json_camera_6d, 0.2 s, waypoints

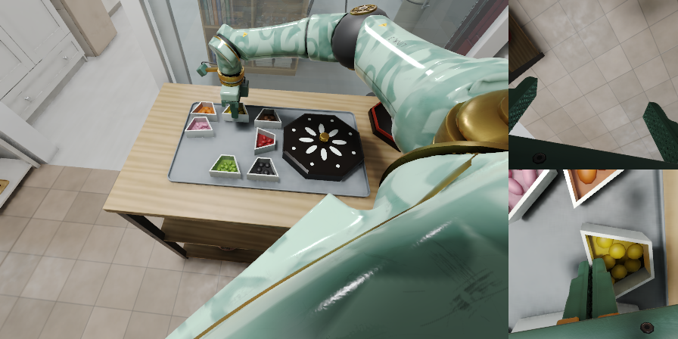R -61 -177 700, 0 53 85, 9 -84 53, 2. L -458 331 299, 0 53 85, -76 55 -34, 110. Base. Camera 549, 0 -53 -85
{"right": {"position": [-0.061, -0.177, 0.700], "rotation": [-0.995, -0.081, 0.050, 0.095, -0.842, 0.531], "gripper": 0.002}, "left": {"position": [-0.458, 0.331, 0.299], "rotation": [0.650, 0.646, -0.401, -0.760, 0.552, -0.343], "gripper": 0.110}, "base": [0.000, 0.000, 0.000]}

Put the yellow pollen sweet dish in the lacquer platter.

{"right": {"position": [-0.061, -0.187, 0.685], "rotation": [-0.995, -0.081, 0.050, 0.095, -0.842, 0.531], "gripper": 0.000}, "left": {"position": [-0.458, 0.331, 0.299], "rotation": [0.650, 0.646, -0.401, -0.760, 0.552, -0.343], "gripper": 0.110}, "base": [0.000, 0.000, 0.000]}
